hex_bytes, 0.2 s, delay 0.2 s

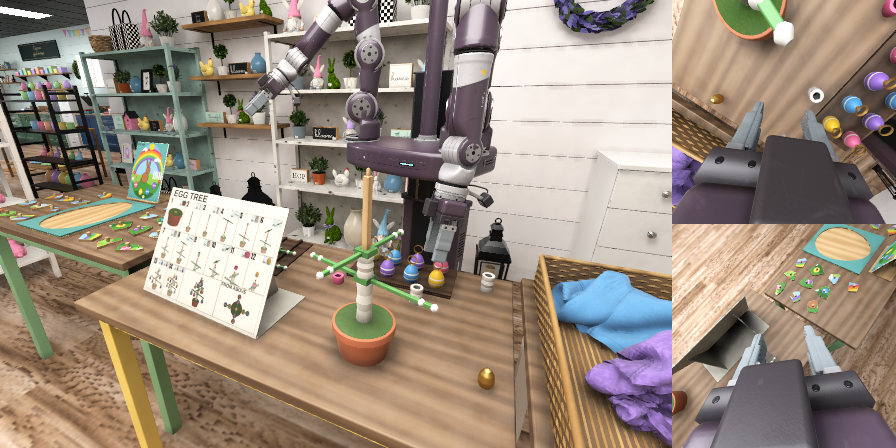R -283 45 1153, -71 66 -25, -33 0 94, 56. L 218 331 668, -19 98 -12, 0 12 99, 56. Base. Camera 1269, 0 36 93, 100 1 0

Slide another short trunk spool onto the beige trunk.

8017FB7FF8008008006747978658C072F96C8EB66F800800800
